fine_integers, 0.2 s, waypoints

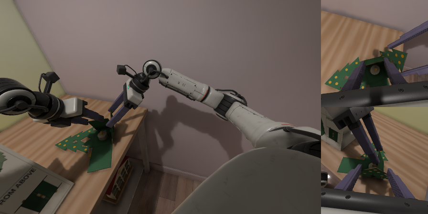R 552 -114 113, 28 65 -71, 92 -39 0, 78. L 583 -49 106, 37 -44 -82, -53 -82 20, 58. Base. Camera 138 -52 452, 62 -48 -62, -61 -79 0
55160,-11365,11302,-21444,-14155,-8920,7831,58339,-4896,10574,26130,-6859,6998,5775,0,0,0

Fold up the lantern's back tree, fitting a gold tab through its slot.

55455,-10551,11302,-21423,-14153,-8941,7347,58330,-4975,10528,26128,-6870,7005,5757,-5,-2,-4
